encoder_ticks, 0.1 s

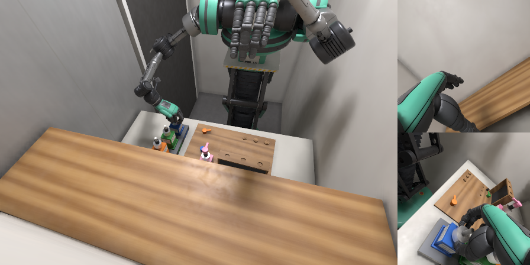R joints 13 56 -13 94 93 -85 -80, 392 -316 118, 0 0 -100, 0 100 0, 31, tips 15 24 124, 24 69 125, 6 70 125, -10 40 65, -21 39 59. L joints 96 8 -48 83 25 -96 46, 584 2 624, 49 0 -87, -87 0 -49, 96, tips 15 12 123, 21 -106 124, 4 -106 125, -13 -107 122, -28 -104 102. Torso joints 354. Base. Camera 980 46 855, -57 -23 -78, -28 96 -8
2195,2684,1894,3122,3105,1077,1139,31,15,24,124,24,69,125,6,70,125,-10,40,65,-21,39,59,3141,2144,1504,2996,2338,950,2568,96,15,12,123,21,-106,124,4,-106,125,-13,-107,122,-28,-104,102,354,0,0,2048

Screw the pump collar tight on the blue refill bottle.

2003,2720,2024,3245,3042,1284,1427,15,16,37,121,23,63,124,6,64,123,-10,40,62,-20,39,56,3141,2144,1505,2995,2338,951,2568,96,15,12,123,21,-106,124,4,-106,125,-13,-107,122,-28,-104,102,354,0,0,2048
